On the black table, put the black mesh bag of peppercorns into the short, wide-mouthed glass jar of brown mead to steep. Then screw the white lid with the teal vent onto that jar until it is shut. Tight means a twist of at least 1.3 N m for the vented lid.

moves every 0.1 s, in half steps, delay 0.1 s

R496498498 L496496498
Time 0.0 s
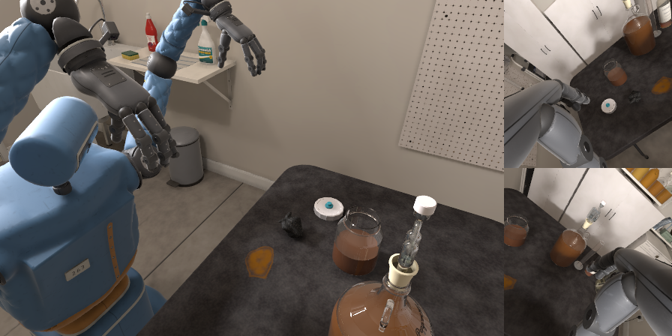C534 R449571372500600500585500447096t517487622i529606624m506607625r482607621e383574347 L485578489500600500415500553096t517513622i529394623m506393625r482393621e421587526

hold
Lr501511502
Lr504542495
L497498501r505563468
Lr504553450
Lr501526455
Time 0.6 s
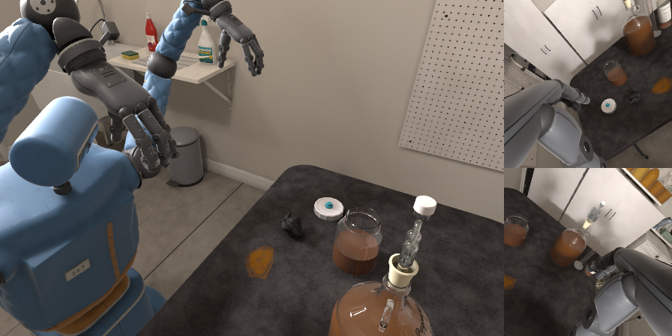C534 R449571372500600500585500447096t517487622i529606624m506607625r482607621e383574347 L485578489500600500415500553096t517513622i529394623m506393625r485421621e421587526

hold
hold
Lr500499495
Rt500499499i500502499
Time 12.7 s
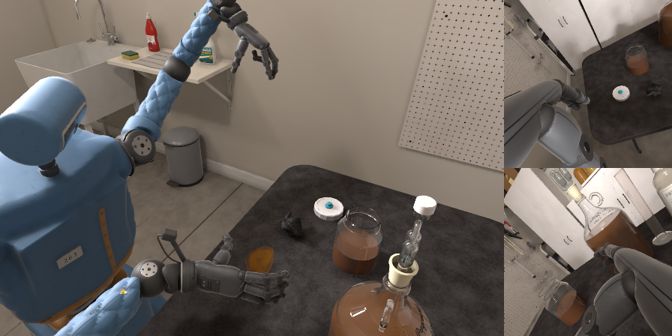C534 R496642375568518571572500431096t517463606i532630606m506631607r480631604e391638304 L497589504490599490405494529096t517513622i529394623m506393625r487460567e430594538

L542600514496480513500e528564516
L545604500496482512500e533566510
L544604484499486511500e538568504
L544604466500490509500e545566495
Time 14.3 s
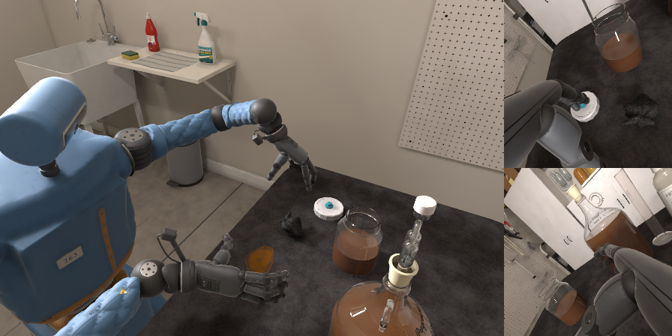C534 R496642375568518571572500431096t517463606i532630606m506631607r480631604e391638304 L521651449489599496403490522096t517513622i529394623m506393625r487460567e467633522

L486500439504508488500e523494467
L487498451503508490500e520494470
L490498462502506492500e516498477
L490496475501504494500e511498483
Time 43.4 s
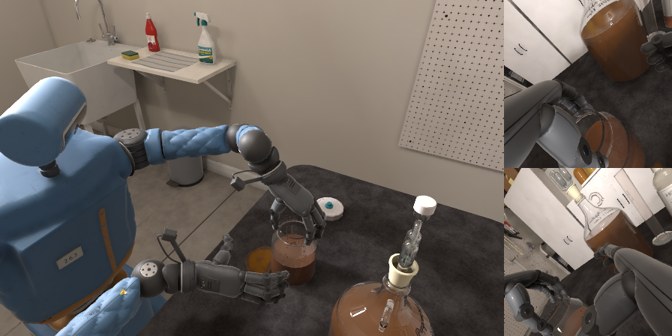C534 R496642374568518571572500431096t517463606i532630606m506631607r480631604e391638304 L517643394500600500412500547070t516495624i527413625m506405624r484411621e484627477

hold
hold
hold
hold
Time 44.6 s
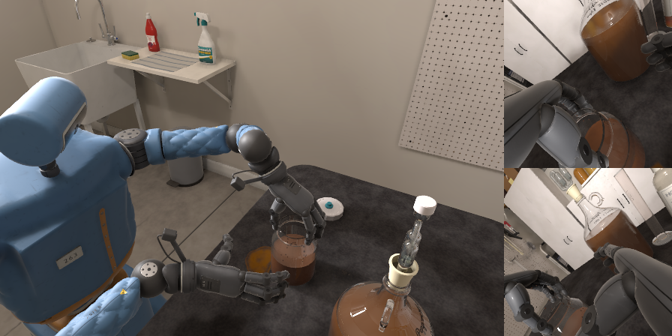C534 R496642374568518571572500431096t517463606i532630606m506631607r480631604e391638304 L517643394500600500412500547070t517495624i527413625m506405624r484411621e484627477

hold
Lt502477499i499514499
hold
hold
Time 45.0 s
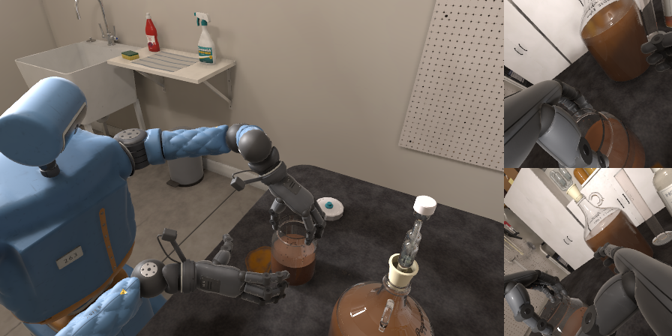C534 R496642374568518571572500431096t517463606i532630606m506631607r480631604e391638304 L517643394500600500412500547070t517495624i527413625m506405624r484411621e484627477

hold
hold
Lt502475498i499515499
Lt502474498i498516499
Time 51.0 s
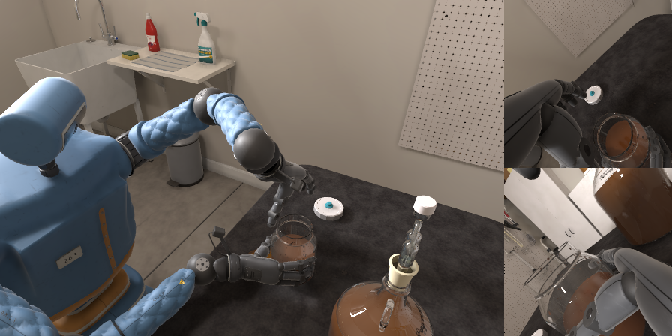C534 R516662396568517571572500431096t517492623i530613618m506611622r482611619e405663333 L515626396500600501437500422096t517523617i530384617m506383619r481383615e469588449

Ri500486505r500493502
Ri500486505r500493502
Ri500485505r500493502
Ri500485505r500493502 L501498503t500498500i500502501m500503502r500504502
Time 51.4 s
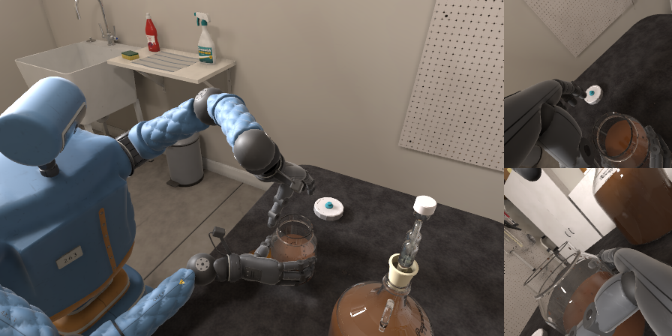C534 R516662396568517571572500431096t517492623i530613618m506611622r482611619e405663333 L515626396500600501437500422096t517523617i530384617m506383619r481383615e469588449

Ri500485505m500489502r500493502 L508498515t500496502i500504503m500505504r501506503e500498504
Ri500485505r500493502 L516498530500502500500t500496502m500505503e501492516
Ri500486505r500493502 L528496547t500496502i500504503m500504502r500503502e505496534
Ri500486505r500493502 L540496563498504499500t500499501e512500548
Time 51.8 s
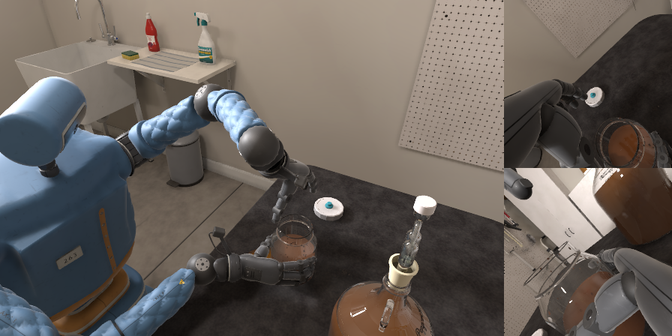C534 R516662396568517571572500431096t517492623i530613618m506611622r482611619e405663333 L518626401500600501436500423096t517520618i530387620m506387622r482388618e469587451

Ri500486505r500493502 L548500575
Ri500486505r500493502 L549506580501504498500t500499500
Ri500486505r500493502 L550516579
Ri500486505r500493502 L548524578500504500500t500498500
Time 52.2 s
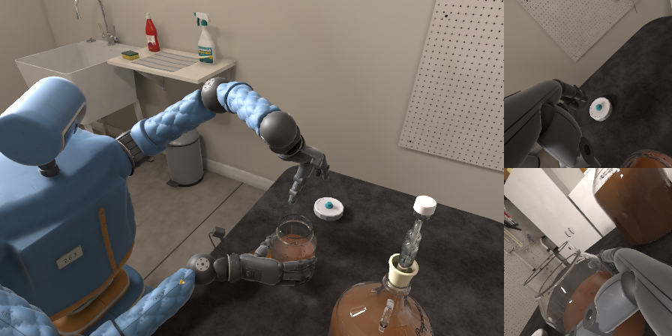C534 R516662396568517571572500431096t517492623i530614618m506611622r482611619e405663333 L529628417500600500434500425096t517518619i530389621m506389622r482389619e472588464

Ri500486505r500493502 L548536575e513524549
Ri500486505r500493502 L546546570500502500500e513530545
Ri500486505r500493502 L542554563501504498500e516538544
Ri500486505r500493502 L537560561
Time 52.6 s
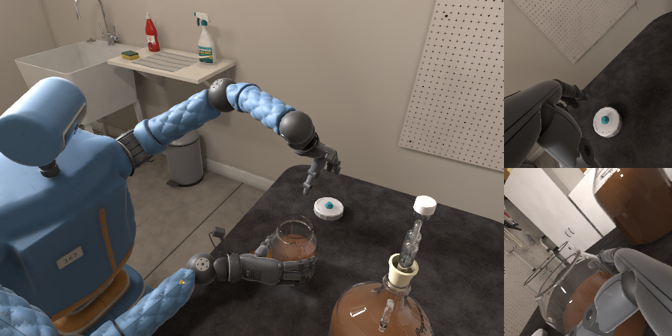C534 R516662396568517571572500431096t517492623i530614618m506611622r482611619e405664333 L540637433500600500433500426096t518517619i530389621m506389622r482389619e475593477

Ri500486505m500488502r500493502 L535566555500504500500
Ri501486505r500493502 L533570550500504500500
Ri501486505r499493502 L528566547
Ri501486505r499493502 L524558541500502500500
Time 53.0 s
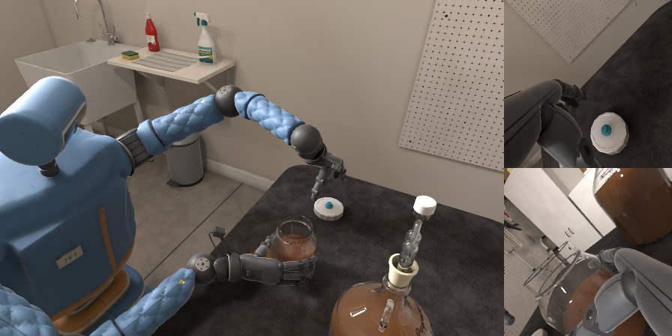C534 R516662396568517571572500431096t517492623i530614618m506611622r482611619e405663333 L548653445500600500430500428096t518517619i530389621m506389622r482389619e477602486

Ri501486505r499492502 L518542531
Ri501486505r499492502 L512526521499502497500
Ri501486505r499493502 L504512511
Ri501487505r499493502
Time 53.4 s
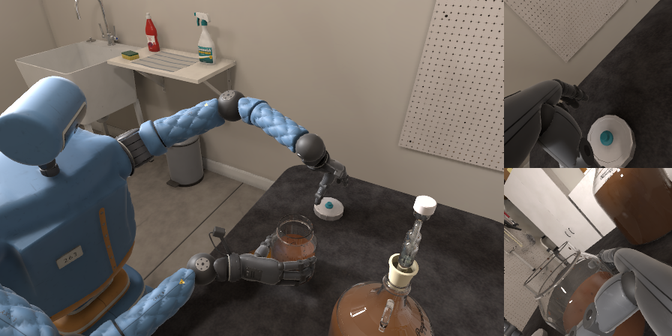C534 R516662396568517571572500431096t517492623i530614618m506611622r482611619e405663333 L552661451500600500430500429096t518517619i530389621m506389622r482389619e478607491

Ri501487505r499493502
Ri501487505r499493502
Ri501486505r499493502
Ri501486505r499493502
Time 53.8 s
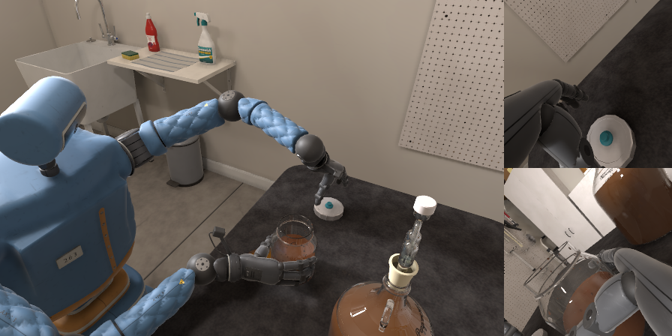C534 R516662396568517571572500431096t517492623i530614618m506611622r482611619e405663333 L552662452501600500429500429096t518517619i530389621m506389622r482389619e478608491

Ri501486504r499493502 L498494499
Ri501486504r499493502
Ri501487504r499493502 L496494498
Ri501488504r499492502
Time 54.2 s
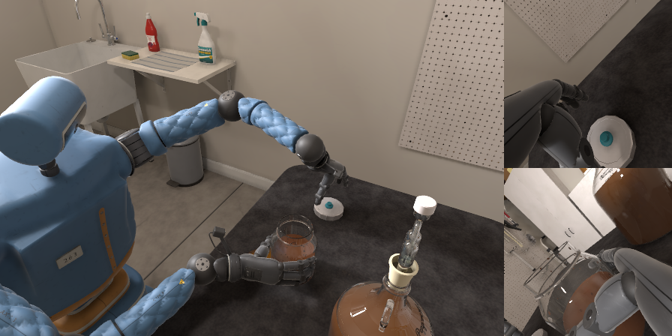C534 R516662396568517571572500431096t517492623i530613618m506611622r482611619e405663333 L552662452501600500429500429096t518517619i530389621m506389622r482389619e478608491

Ri501488504r499492502
Ri501488504r499492502 L498496499
Ri501488504r499493502 L501502498
Ri502488504r499493502 L504514496
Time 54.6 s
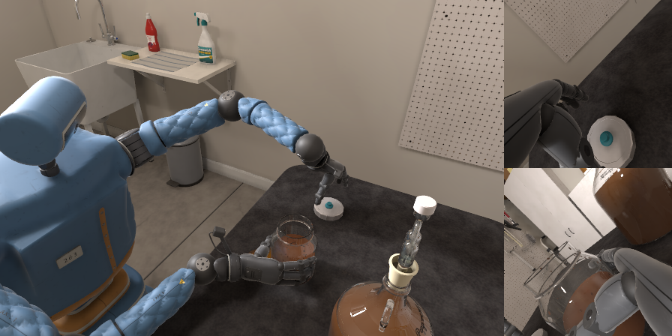C534 R516662396568517571572500431096t517492623i530613618m506611622r482611619e405663333 L552662451501600500429500429096t518517619i530389621m506389622r482389619e478607491

Ri502488504r499493502 L506528492502500501500
Ri502488504r499492502 L508538493
Ri502488504r499492502 L507540495
Rt500531502i502489504r499492503 L504538497500500500500
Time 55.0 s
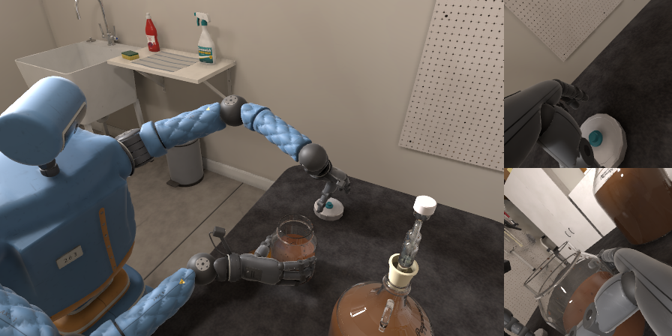C534 R516662396568517571572500431096t517492623i530613618m506611622r482611619e405663333 L554668450500600500429500429096t518517619i530389621m506389622r482389619e480610488

Ri502489504r499493502 L499532497
Ri502489504r499492503 L496522498
Rt500531503i502488504m499487502r499491503 L496512498
Ri502488504m499487502r499491503 L498502499
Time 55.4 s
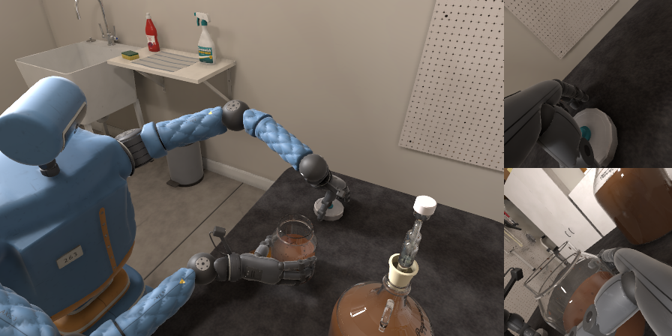C534 R516662397568517571572500431096t517493623i530613618m506611622r482611619e405663333 L555676450500600500429500429096t518517619i530389621m506389622r482389619e481614487

Ri502489504m499487502r499491503
Ri502489504m499488502r499491503
Ri502489504m499488502r499491503 Lt499497502i499507503m500506502r501506502
Ri502489504m499488502r499491503 Lt499492504i499512503m500511502r501511502
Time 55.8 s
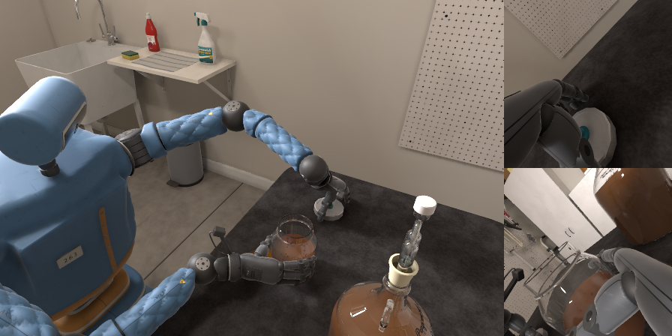C534 R516662397568517571572500431096t517492623i530613618m506611622r482611619e405663333 L555676450500600500429500429096t518517619i530389621m506389622r482389619e481614487

Ri502489504m499488502r499490503 Lt499491504i499512503m500512502r501511502
Ri502490504m499488502r499490503 Lt500490503i499508501m500510501r501510501
Ri502490504m499488502r498490503 Lt500491501i499506500m500511500r501511500
Ri503490504m499488502r498490503 Lt500492500i499506500m500505500r501510500
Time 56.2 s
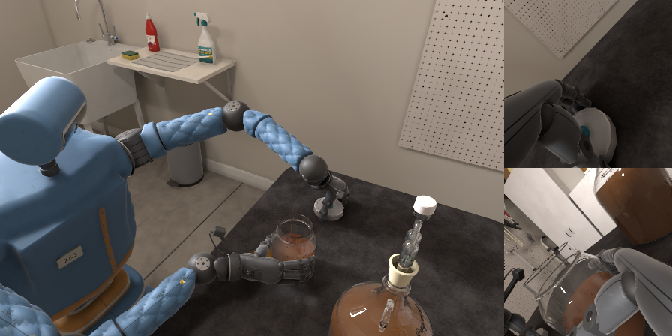C534 R516662397568517571572500431096t517491623i530613618m506611622r482610619e405663333 L555676450500600500429500429088t517507624i528403625m506402625r483402621e481614487

Ri503489504m499488502r498490503 Lt500501500i499505500m500499500r500505500
Ri503489504m499488502r498490503 Lt500498501i500501500m500501500r500503500
Ri503490504m499488502r498490503 Lt500491502i500503501m500503500r500501500
Ri503490504m499488502r498491503 Lt500483502i500506501m500505500r500502500
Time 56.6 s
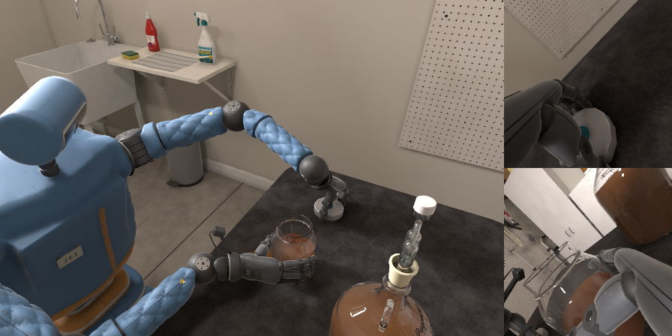C534 R516662397568517571572500431096t517491623i530613618m506611622r482610620e405663333 L555676450500600500429500429085t517507623i528408625m506403625r483409621e481614487

Ri503490504m499488502r498491503 Lt500481502i499509501m500506500r500503500
Ri503489504m499488502r498491502 Lm500507500
Ri503489504m499488502r498492502 Lr500504500
Ri503489504m499488502r498492502
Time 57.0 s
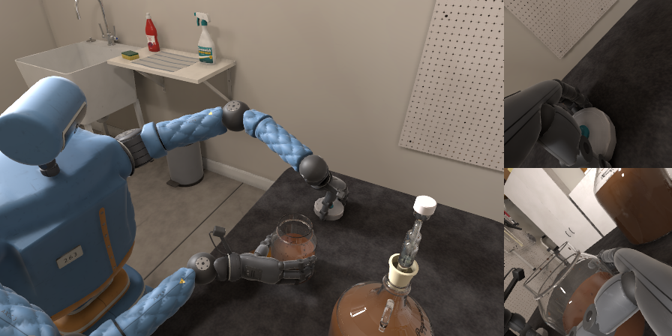C534 R516662397568517571572500431096t517491623i530613618m506611622r482610620e405663333 L555676450500600500429500429081t517503624i528409625m506403624r483408621e481614487

Ri503490503m499488502r498491503
Ri503490503m499488502r498491503
Rt501532503i503490503m499488502r498490503
Ri503491504m499488502r498491502 L496488498
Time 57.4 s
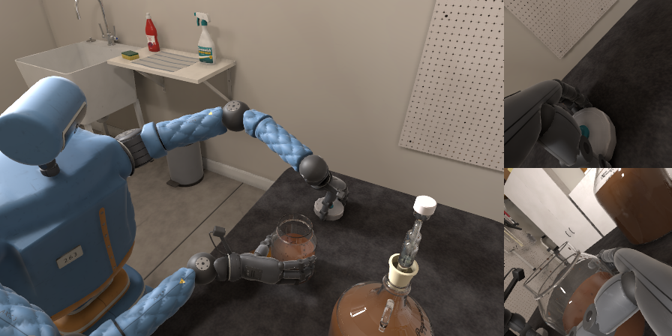C534 R516662397568517571572500431096t517491623i530613618m506611622r482610620e405663333 L555676450500600500429500429081t517504624i528409625m506403624r483408621e481614487

Ri503491504m499488502r498491502 L495470497
Ri503491504m499488502r498491503 L491444491e496476489
Ri503490503m499488502r498491503 L489422486e496466482
Ri503490503m499488502r498491503 L485408477e494464481
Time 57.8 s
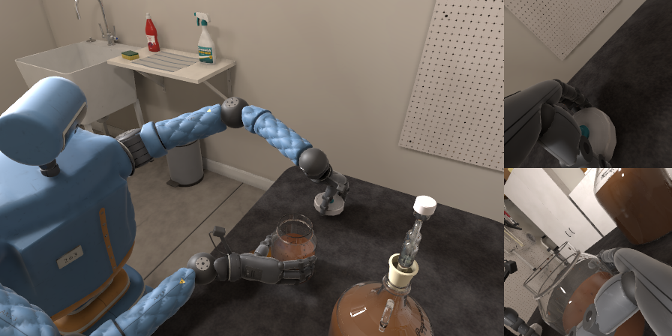C534 R516662397568517571572499431096t518491623i530614618m506611622r482610619e405663333 L554670449500600500429500429081t517504624i528409625m506403624r483408621e480611487

Rt500532503i504490503m499488502r498491502 L478402471e493462474
Ri504491503m499488502r498491502 L474402462
Ri504491504m499487502r498491503 L470404454
Ri504491504m499487502r498491503 L462414445
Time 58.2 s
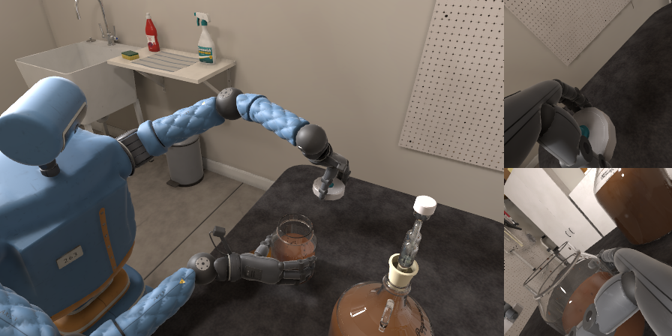C534 R516662397568517571572499431096t518491623i530613618m506611622r482610619e405663333 L550648441500600500429500429081t517504624i528409625m506403624r483408621e478602483

Ri504491504m499487502r497491503 L457422438
Ri504490503m499488502r497491502 L454434430e487466440
Ri504490503m499488502r497491502 L450448421
Ri504490503m499487502r497491503 L445464417
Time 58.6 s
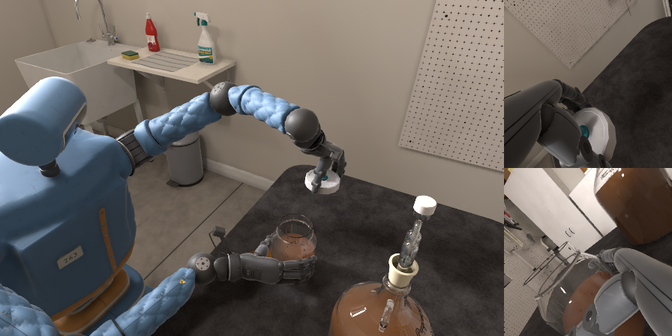C534 R516662397568517571572499431096t518491623i530614618m506611622r482610620e405663333 L542633429500600500429500429081t517504624i528409625m506403624r483408621e476594474

Ri504491503m499487502r497491503 L443478413
Ri504491503m499487502r497491503 L443492413
Ri504491503m499487502r497491503 L444502414t499484501e488498429
Ri504491503m499487502r497491502 L451510424e486500437
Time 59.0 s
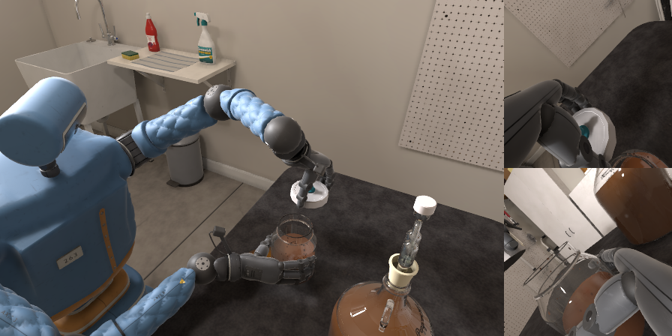C534 R516662397568517571572500431096t518491623i530613618m506611622r482610620e405663333 L530629411500600501429500429081t517504624i528409625m506403624r483408621e473591461

Ri504491503m499487502r497491502 L457512438e484496447
Ri504492503m499487502r497491502 L469516455e488500456
Ri505492503m499487502r497490503 L479516470e493504470
Ri505492503m499487502r497491503 L488516483497500501500
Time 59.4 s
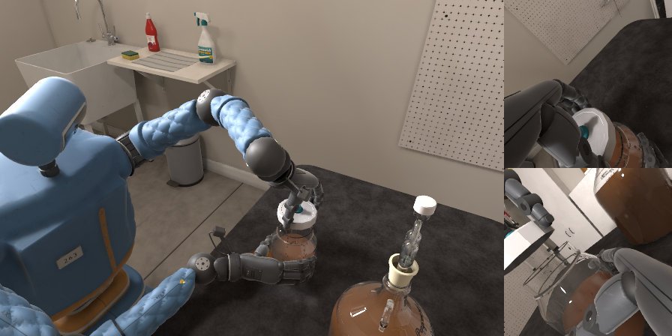C534 R516662397568517571572499431096t518491623i530613618m506611622r482610619e405663333 L521632396500600501429500429081t516504624i528409625m506403624r483408621e470590450

Ri505491503m499487502r497491503
Ri505491503m499487502r497490503
Ri505492503m499487502r497490503
Ri505492503m499487502r497490503
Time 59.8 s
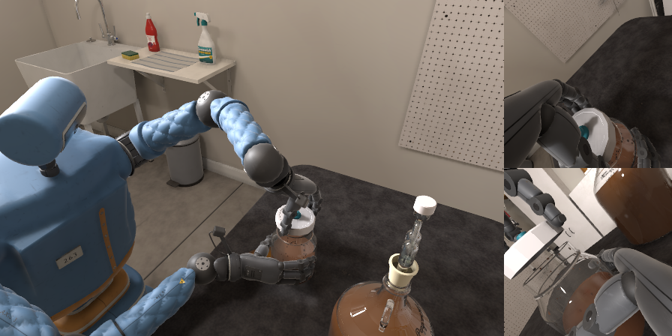C534 R516662397568517571572499431096t518491623i530613618m506611622r482610620e405663333 L520634394500600499429499429081t516504623i528409625m506403624r483408621e470590449

Ri505492503m499487502r497490503
Ri505492503m499487502r497490503
Ri505492503m499487502r497490503 L497498501
Rt499532503i505492503m499487502r497490503
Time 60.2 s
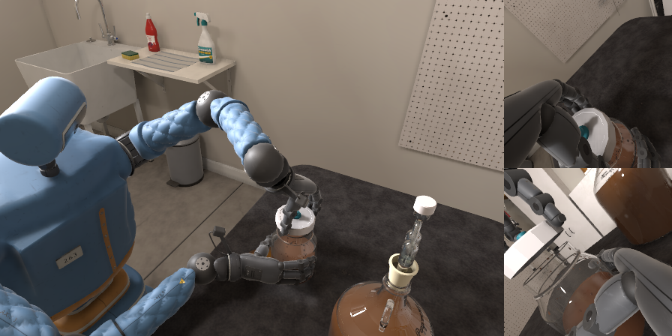C534 R516662397568517571572499431096t518491623i530613618m506611622r482610620e405663333 L520634394499600499429499429081t516504623i528409625m506403624r483408621e470590449

Ri505492503m499487502r497490503 L497498501
Ri505492503m499487502r497490503
Ri505492503m499487502r497490503 Lt501484502i500507500r500504501
Ri505492503m499487502r497490503
